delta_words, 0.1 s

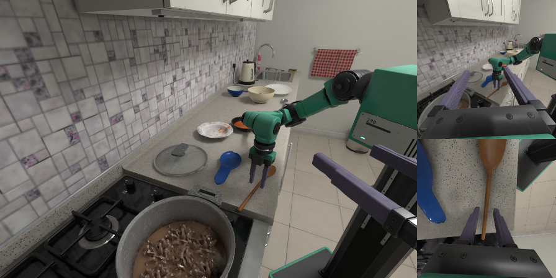R 175 501 543, -5 100 -6, 79 0 -61, 32. L 187 150 206, -21 7 98, 98 0 21, 80. Camera 540, -1 50 87, 100 1 0

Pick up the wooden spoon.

R right 1 down 10 away 1 L right 0
